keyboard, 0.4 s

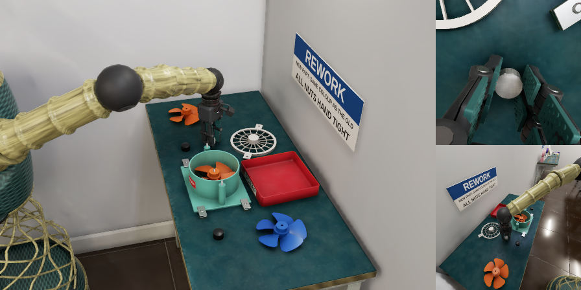R -24 991 1443, 0 100 -1, -59 -1 -81, 26. Camera 1025, 0 58 82, 100 0 0

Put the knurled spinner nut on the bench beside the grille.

> f10 w1 x4
